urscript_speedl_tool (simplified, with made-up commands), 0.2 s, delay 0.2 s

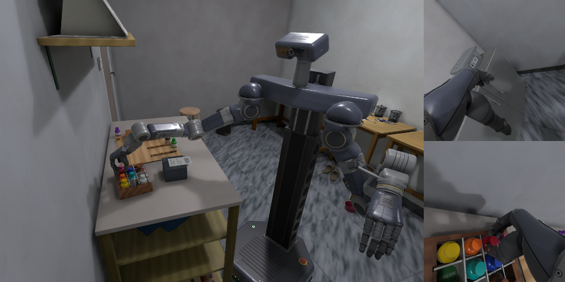R -408 608 904, -1 100 1, -98 -1 19, 17, tips 15 29 125, 24 59 126, 7 62 125, -10 42 56, -22 42 51. L 443 508 453, -12 98 -16, 58 20 79, 96, tips 15 12 123, 21 -106 124, 4 -106 125, -13 -107 122, -28 -104 102. Base. Camera 680, 1 44 90, 100 -3 0

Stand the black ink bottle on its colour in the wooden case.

right: speedl(in_tool([-0.001, 0.001, -0.035, 0.00, 0.00, 0.00]), a=5)
right: rq_move(191)
right: set_thumb([-0.001, 0.009, 0.000])
right: set_index([0.000, 0.018, 0.000])
right: set_middle([0.000, 0.000, 0.000])
right: set_ring([0.001, -0.016, 0.016])
right: set_little([-0.002, -0.005, 0.005])
left: speedl(in_tool([0.000, 0.000, 0.000, 0.00, 0.00, 0.00]), a=5)
left: rq_move(0)
left: set_thumb([0.000, 0.000, 0.000])
left: set_index([0.000, 0.000, 0.000])
left: set_middle([0.000, 0.000, 0.000])
left: set_ring([0.000, 0.000, 0.000])
left: set_little([0.000, 0.000, 0.000])
set_base([0.000, 0.000, 0.00])
